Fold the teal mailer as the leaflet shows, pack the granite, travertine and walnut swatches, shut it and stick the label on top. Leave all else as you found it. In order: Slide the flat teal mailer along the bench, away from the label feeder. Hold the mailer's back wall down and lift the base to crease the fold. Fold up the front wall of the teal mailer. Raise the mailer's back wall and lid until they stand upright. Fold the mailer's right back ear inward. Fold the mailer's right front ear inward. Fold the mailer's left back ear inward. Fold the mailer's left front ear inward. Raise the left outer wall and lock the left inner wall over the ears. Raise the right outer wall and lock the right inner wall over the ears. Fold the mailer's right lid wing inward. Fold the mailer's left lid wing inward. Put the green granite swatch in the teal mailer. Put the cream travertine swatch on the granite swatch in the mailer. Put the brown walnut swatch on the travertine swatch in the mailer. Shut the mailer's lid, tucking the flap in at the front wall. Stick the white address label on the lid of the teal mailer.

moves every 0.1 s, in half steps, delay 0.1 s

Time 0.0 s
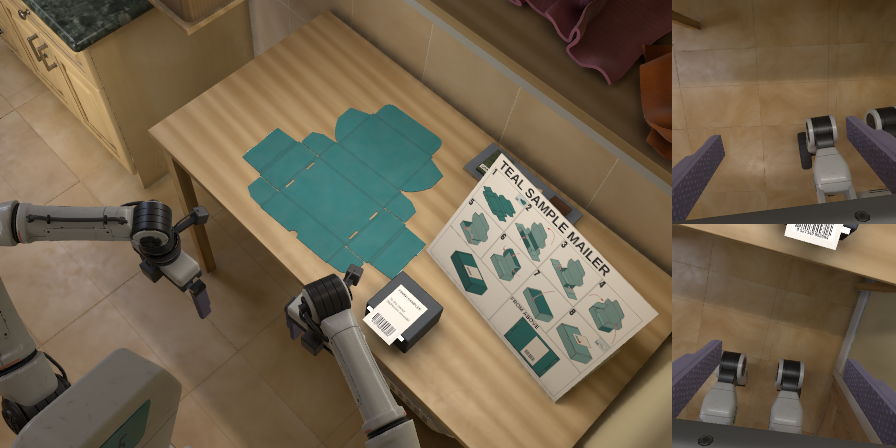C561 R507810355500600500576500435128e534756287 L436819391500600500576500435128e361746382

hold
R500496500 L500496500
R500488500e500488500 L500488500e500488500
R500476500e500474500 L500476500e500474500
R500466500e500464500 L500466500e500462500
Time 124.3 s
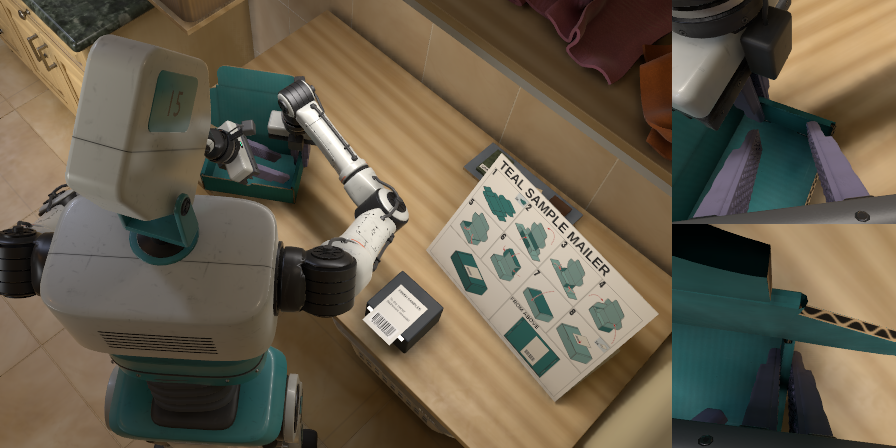C561 R491852491502599510599500483009e533798424 L482838476559576528538504408045e377808427

L544480474503478476497
L528498483502486485500
L509518495501496496497
L500524500
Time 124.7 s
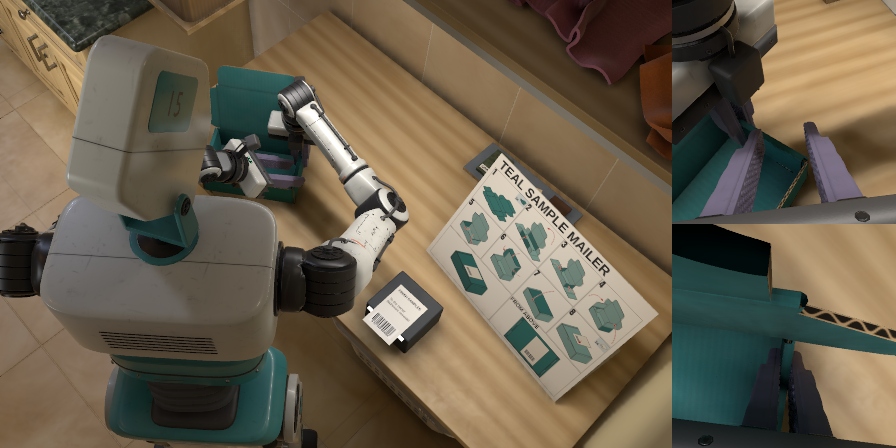C561 R491852491502599510599500483009e533798424 L489836472564567537550500414039e381815419

L498522501500500500497
R500506500 L497520499
L497520497500500500497
R500508500 L497520499
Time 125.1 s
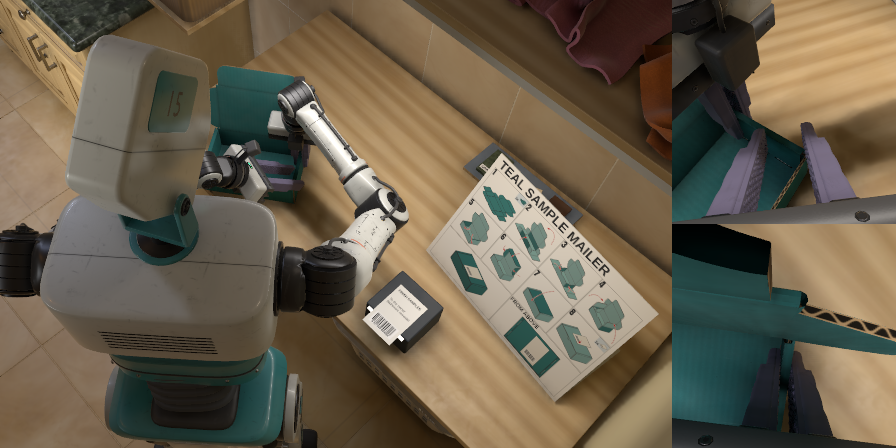C561 R491852491502599510599500483009e533798424 L489840471565566538550500414033e380817416

R500510500 L496524501501500502497
R500512500 L494524502
L493526504497500505497
hold
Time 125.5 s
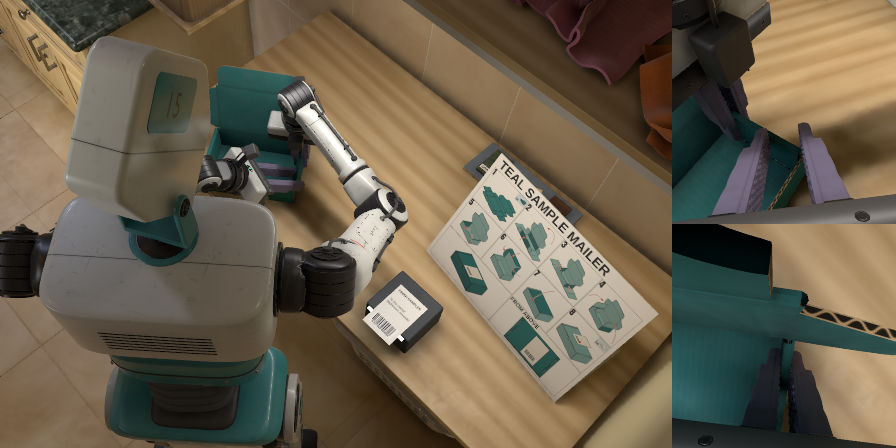C561 R491852491502599510599500483009e533798424 L490840471566565538550500413030e379817416

L493526504497500505497
L493526504497500505497
L493526504498500507497
L493526504498500507497
L493526504498500507497
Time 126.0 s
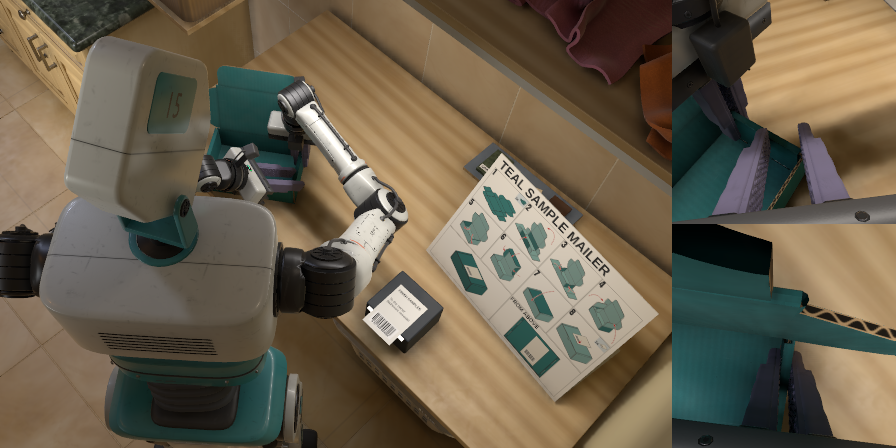C561 R491852491502599510599500483009e533798424 L490840471566565538550500413030e379817416

L493526504498500507497
L493526504498500507497
L493526504498500507497
L493526504498500507497
L493526504498500507497
L493526504498500507497
L493526504498500507497
L493526504497500505497
L493526504497500505497
R500512500 L493526504498500507497
L493526504498500507497
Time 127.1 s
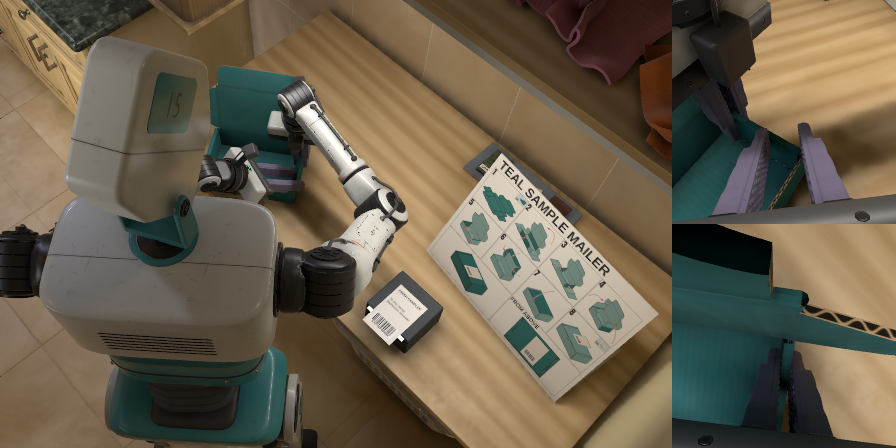C561 R491852491502599510599500483009e533798424 L490840471566565538550499413030e379817416

hold
L493526504498500507497
L493526504498500507497
L493526504498500507497
L493526504498500507497
L493526504498500507497
L493526504498500507497
L493526504498500507497
L493526504497500505497
L493526504499500504497
L493526504498500507497
L493526504498500507497
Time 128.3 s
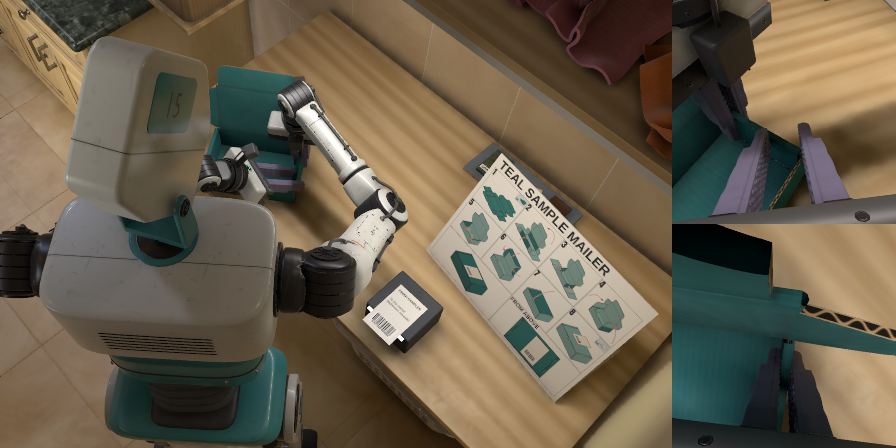C561 R491852491502599510599500483009e533798424 L490840471567564538550499413030e379817416

L493526504498500507497
L493526504498500507497
L493526504498500507497
L493526504498500507497
L493526504498500507497
L493526504498500507497
L493526504498500507497
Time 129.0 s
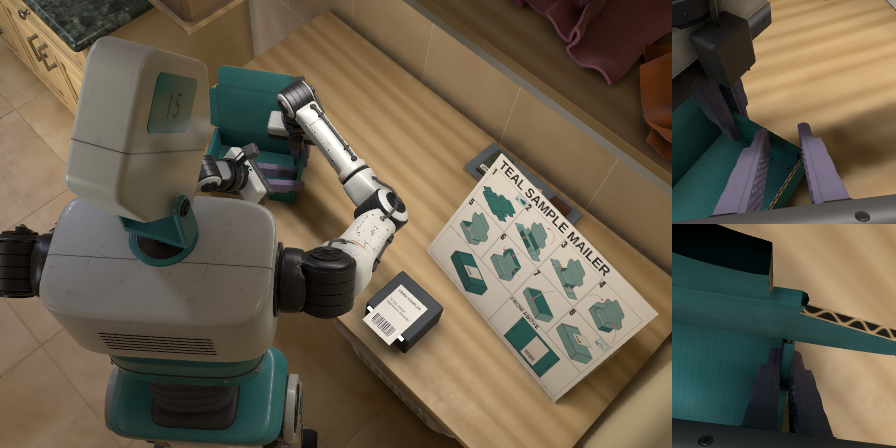C561 R491852491502599510599500483009e533798424 L490840471566565538550500413030e379817416

L493526504498500507497
L493526504498500507497
L493526504497500505497
L493526504497500505497
L493526504498500507497
L493526504498500507497
hold
L493526504498500507497
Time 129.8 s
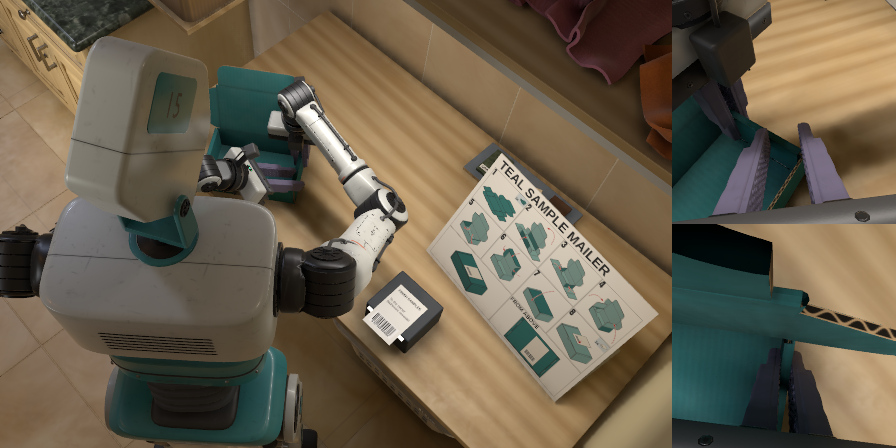C561 R491852491502599510599500483009e533798424 L490840471566565538550499413030e379817416

L493526504498500507497
L493526504498500507497
L493526504500500506497
L493526504500500506497
L493526504498500507497
L493526504498500507497
L493526504497500505497
L493526504497500505497
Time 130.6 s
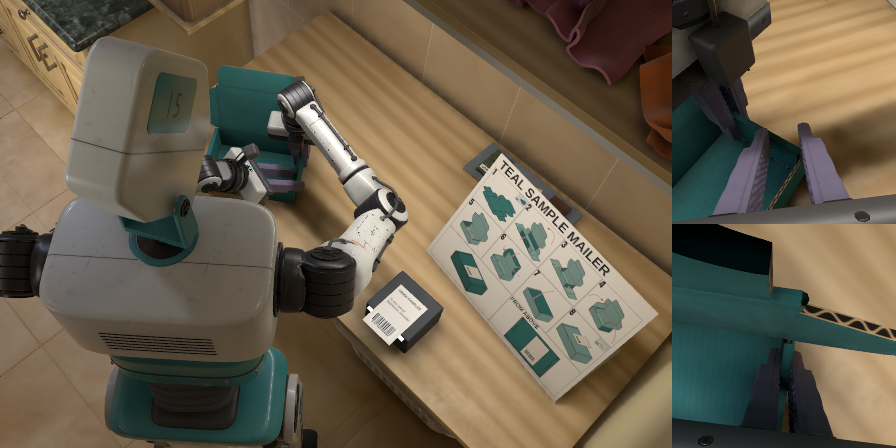C561 R491852491502599510599500483009e533798424 L490840471566565538550500413030e379817416

L493526504498500507497
L493526504498500507497
hold
L493526504498500507497
L493526504498500507497
L493526504498500507497
L493526504498500507497
L493526504498500507497
L493526504497500505497
L493526504497500505497
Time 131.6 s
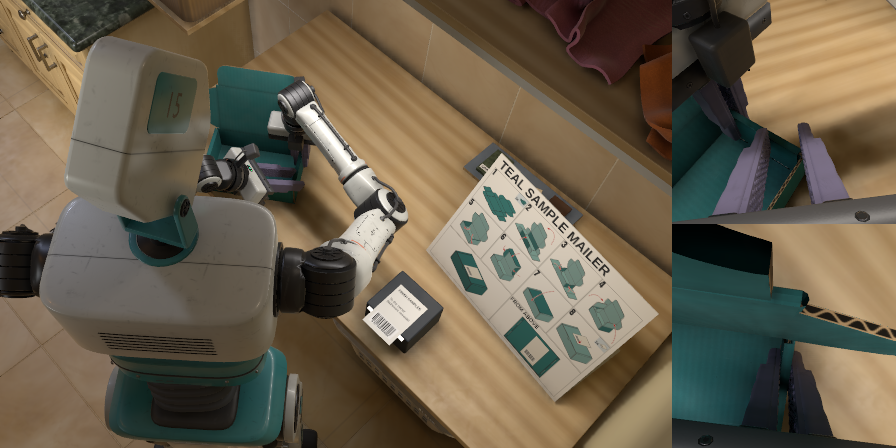C561 R491852491502599510599500483009e533798424 L490840471566565538550500413030e379817416

L493526504498500507497
L493526504498500507497
hold
L493526504498500507497
L493522504498500507497
L492512502498500507497
L493500504497500505497
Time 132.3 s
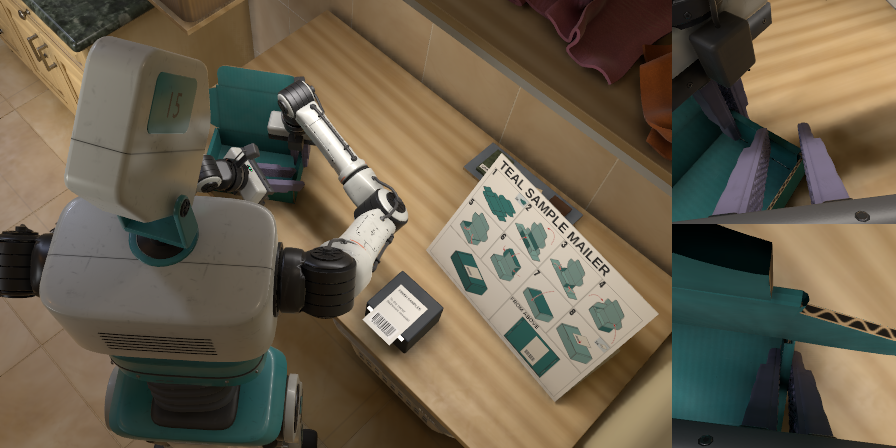C561 R491852491502599510599500483009e533798424 L490840471566565538550500413030e379817416

R502512499500498500506 L497488505499502504497
L502478506501502502497
L503474503501500502497
L502480499500500500497
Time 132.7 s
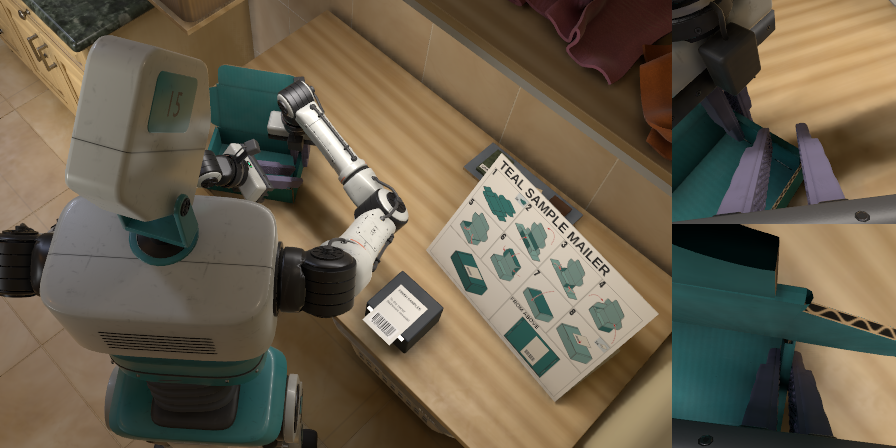C561 R491852491502599511599500483009e533798423 L489837472565567537550500413024e380816418

L500490500500500500497
L499498503500500500497
L501500502500500500497
L501502502500500500497
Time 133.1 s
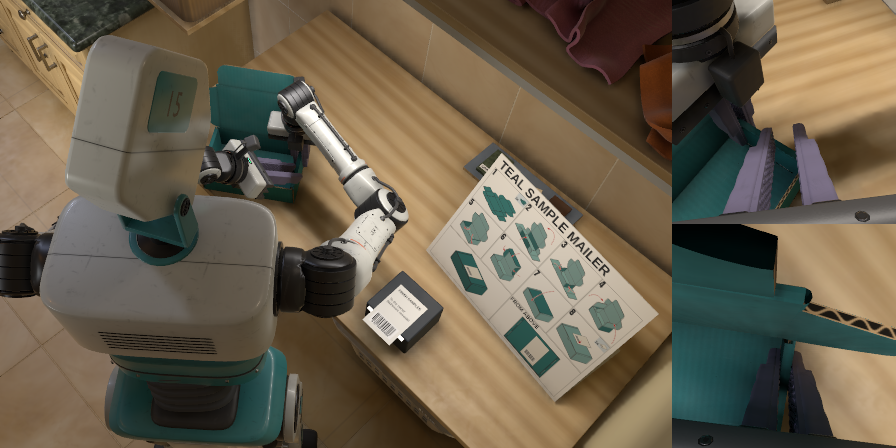C561 R491852491502599511599500483009e533798423 L489835472564566538550500413020e381815418

L501502502500500500497
L503502501500500500497
L502502499498500501497
L500502500498500501497
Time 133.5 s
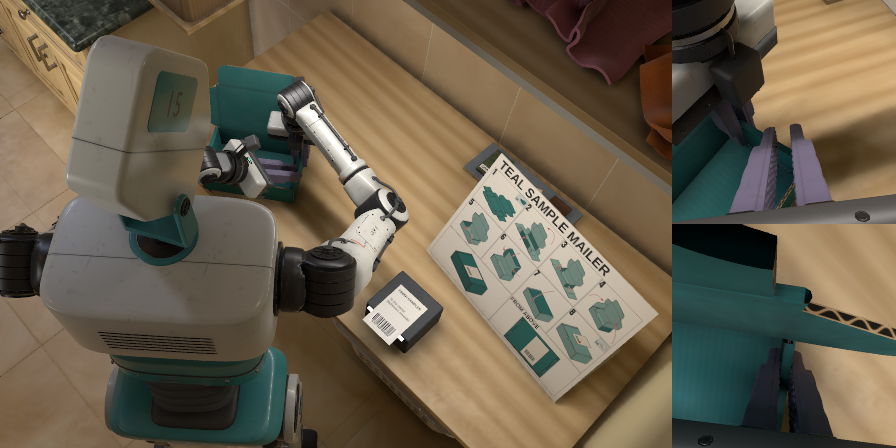C561 R491852491502599511599500483009e533798423 L489835472565566538550500413012e381815419

L499502503500500500497
hold
L500502500500500500497
hold
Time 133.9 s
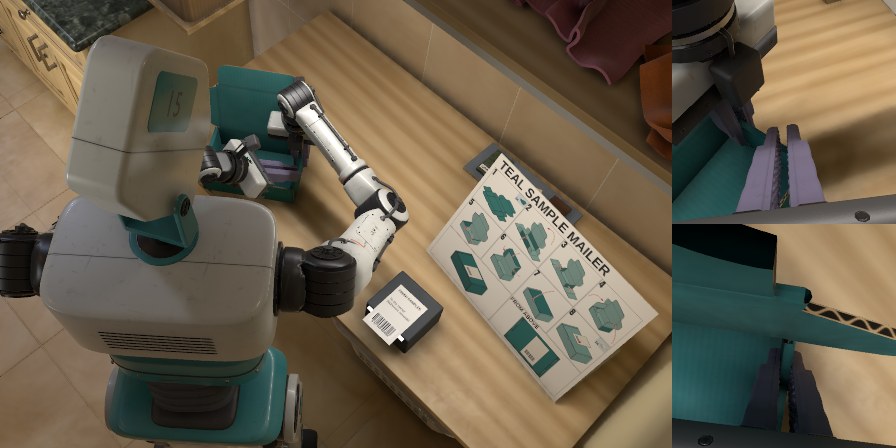C561 R491852491502599511599500483009e533798423 L489835472564567537550500413008e381815419

L501500502
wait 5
L500502500
L500506500
L501508502
hold
